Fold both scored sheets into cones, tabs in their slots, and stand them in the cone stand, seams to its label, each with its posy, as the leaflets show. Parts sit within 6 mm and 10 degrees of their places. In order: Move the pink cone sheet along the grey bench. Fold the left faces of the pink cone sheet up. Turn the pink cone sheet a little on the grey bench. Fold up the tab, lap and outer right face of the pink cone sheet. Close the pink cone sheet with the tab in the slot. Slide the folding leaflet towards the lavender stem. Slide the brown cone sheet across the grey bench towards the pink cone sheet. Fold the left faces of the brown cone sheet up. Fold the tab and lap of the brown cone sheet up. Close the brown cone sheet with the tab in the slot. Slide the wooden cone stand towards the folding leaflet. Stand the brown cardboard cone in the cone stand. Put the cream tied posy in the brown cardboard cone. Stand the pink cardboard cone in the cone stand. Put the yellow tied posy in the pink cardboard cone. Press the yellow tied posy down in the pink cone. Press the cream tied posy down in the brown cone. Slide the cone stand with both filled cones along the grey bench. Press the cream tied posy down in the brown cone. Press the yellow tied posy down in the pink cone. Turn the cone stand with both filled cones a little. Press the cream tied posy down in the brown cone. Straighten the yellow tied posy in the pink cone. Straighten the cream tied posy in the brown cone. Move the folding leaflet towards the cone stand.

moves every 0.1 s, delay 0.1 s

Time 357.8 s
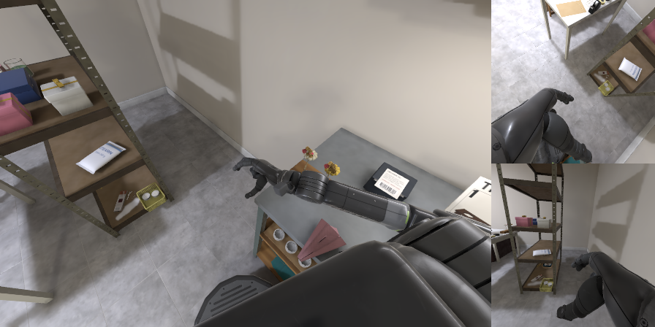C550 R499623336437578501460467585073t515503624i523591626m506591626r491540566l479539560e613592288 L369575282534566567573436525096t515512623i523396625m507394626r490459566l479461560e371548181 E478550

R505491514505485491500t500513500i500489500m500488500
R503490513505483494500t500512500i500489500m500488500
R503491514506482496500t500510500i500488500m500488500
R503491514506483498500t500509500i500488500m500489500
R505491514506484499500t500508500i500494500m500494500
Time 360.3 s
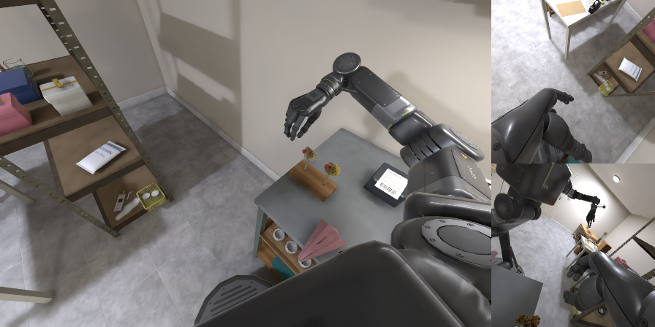C550 R544594359474595481422468447026t515526624i524567626m506567625r490540566l479539560e601569316 L369575281534566567573436526096t515512623i523396625m507394626r490459566l479461560e371548180 E478550

R531511501505483503500
R523518499505485506500e501500499
R512521497505488509500
R504517496504491509500
R500510497502495506500
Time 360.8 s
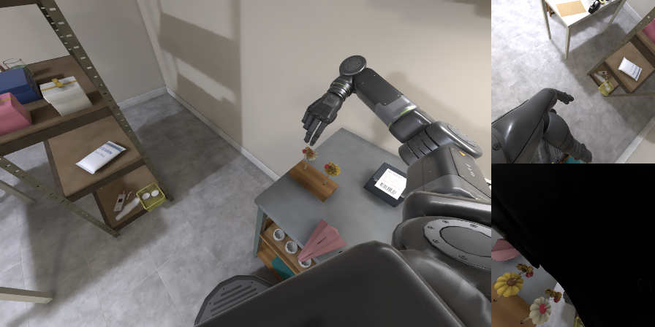C550 R555601359470594483441468426026t515526624i524567626m506567625r490540566l479539560e601570316 L369575281534566567573436526096t515512623i523396625m507394626r490459566l479461560e371548180 E478550

hold
hold
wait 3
R500499499
hold
hold
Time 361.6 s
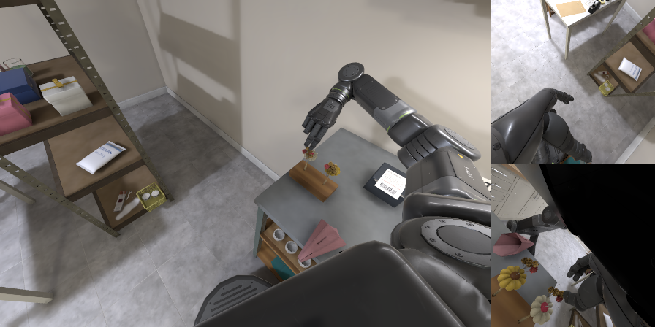C550 R555603358467593483445467424026t515526624i524567626m506567625r490540566l479539560e601571316 L369575281534566567573436526096t515512623i523396625m507394626r490459566l479461560e371548180 E478550

hold
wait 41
R500507501
R500515502
R499521502500501500500
R499521501
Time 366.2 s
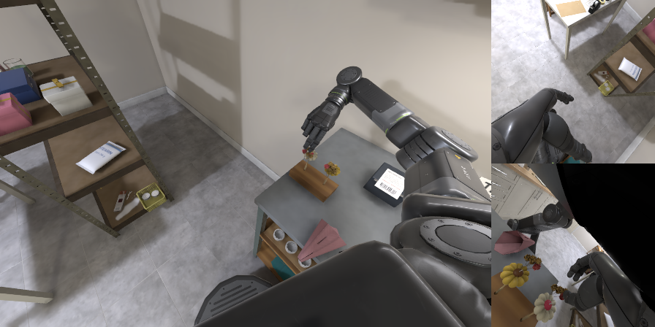C550 R555608359467593483444467424026t515526624i524567626m506567625r490540566l479539560e601573316 L369575281534566567573436526096t515512623i523396625m507394626r490459566l479461560e371548180 E478550

R500517501
R501511500
hold
R500501500
hold
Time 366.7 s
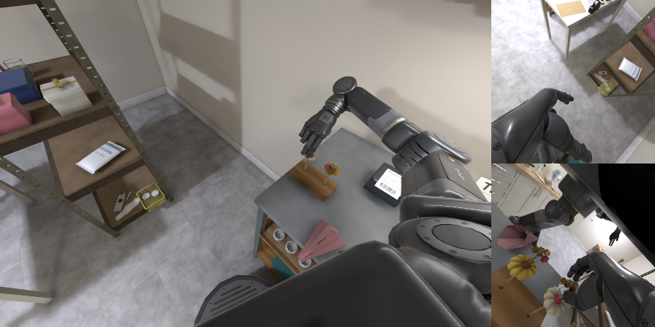C550 R555613359467593483444467424026t515526624i524567626m506567625r490540566l479539560e600574316 L369575281534566567573436526096t515512623i523396625m507394626r490459566l479461560e371548180 E478550

Rt500505500i500494500m500495500
hold
Rt500505500i500493500m500495500
Rt500505500i500493500m500495500
Rt500504500i500493500m500495500
Rt500505500i500493499m500495500
